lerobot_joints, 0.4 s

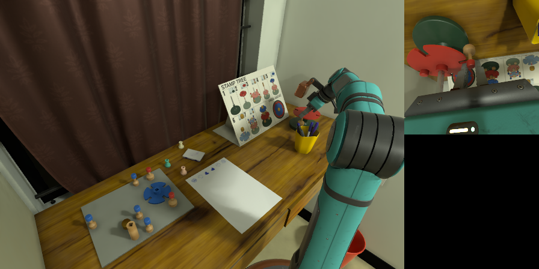R joints 79 5 96 32 72 -83, 305 -645 105, 52 -4 -85, 7 100 0, 17. Camera 119 359 617, 52 -64 -56, -79 -61 -4
{"j1.pos": 78.6, "j2.pos": 5.3, "j3.pos": 95.7, "j4.pos": 31.7, "j5.pos": 72.3, "j6.pos": -82.6, "grip.pos": 16}

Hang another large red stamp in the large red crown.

{"j1.pos": 78.9, "j2.pos": 7.1, "j3.pos": 93.7, "j4.pos": 31.7, "j5.pos": 72.6, "j6.pos": -82.9, "grip.pos": 0}
